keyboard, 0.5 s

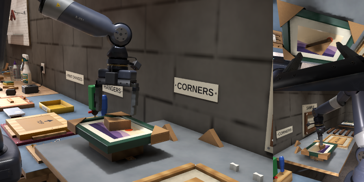R -63 223 878, -5 99 -10, 91 0 -42, 110. Base. Camera 1323, 0 19 98, 100 0 0

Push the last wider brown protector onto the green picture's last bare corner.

> f2
